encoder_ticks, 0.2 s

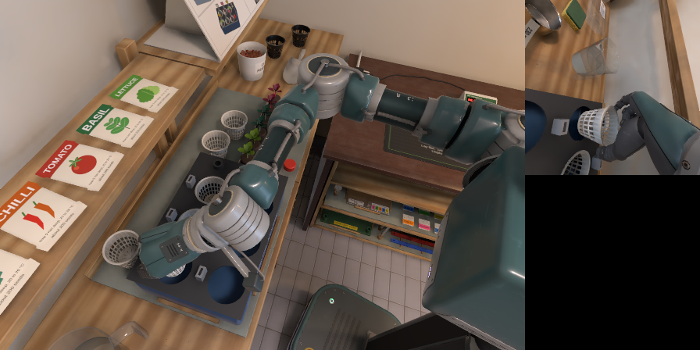R joints 87 3 -93 98 41 -70 27, 519 217 182, 50 -22 -84, 40 92 0, 52, tips 15 1 124, 15 92 125, 6 44 68, -10 41 61, -21 40 55. Torso joints 687. Base. Camera 277 320 731, 26 -53 -81, -87 -50 5
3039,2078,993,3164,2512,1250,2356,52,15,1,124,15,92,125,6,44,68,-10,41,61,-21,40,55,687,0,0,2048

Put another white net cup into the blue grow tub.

3026,2084,982,3174,2481,1256,2371,37,15,5,125,15,88,126,6,44,68,-10,42,61,-21,40,55,687,0,0,2048
